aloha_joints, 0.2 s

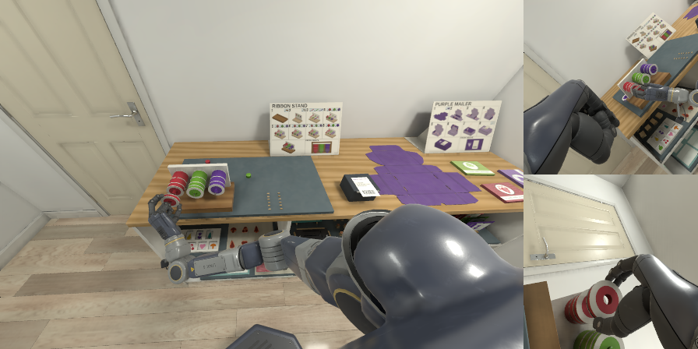R joints -8 39 -72 49 -86 -76 71, 627 24 124, 86 -51 2, 35 61 71, 56, tips 15 9 125, 24 80 126, 7 80 125, -10 42 56, -22 42 51. L joints 69 66 -28 87 104 -103 -38, 438 345 348, 24 -35 -91, -52 74 -42, 0, tips 21 -44 80, 18 -47 124, 6 -44 74, -10 -40 66, -22 -39 60. Torso joints 585. Base. Head -33 42. Camera 104 -42 633, 62 -40 -67, -54 -84 0
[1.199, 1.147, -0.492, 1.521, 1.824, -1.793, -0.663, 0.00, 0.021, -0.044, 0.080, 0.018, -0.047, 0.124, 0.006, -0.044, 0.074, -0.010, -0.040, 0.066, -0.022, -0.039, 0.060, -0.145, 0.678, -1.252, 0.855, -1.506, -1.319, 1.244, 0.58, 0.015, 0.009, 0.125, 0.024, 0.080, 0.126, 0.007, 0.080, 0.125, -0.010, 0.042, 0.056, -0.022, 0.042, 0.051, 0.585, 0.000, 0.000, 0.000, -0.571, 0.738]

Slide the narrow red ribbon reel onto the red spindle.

[1.199, 1.147, -0.492, 1.519, 1.824, -1.793, -0.664, 0.00, 0.021, -0.044, 0.081, 0.017, -0.048, 0.124, 0.006, -0.043, 0.074, -0.010, -0.040, 0.066, -0.022, -0.039, 0.060, -0.135, 0.680, -1.253, 0.859, -1.506, -1.308, 1.245, 0.43, 0.016, 0.031, 0.122, 0.023, 0.070, 0.125, 0.006, 0.070, 0.123, -0.011, 0.042, 0.056, -0.021, 0.041, 0.051, 0.585, 0.000, 0.000, 0.000, -0.571, 0.738]
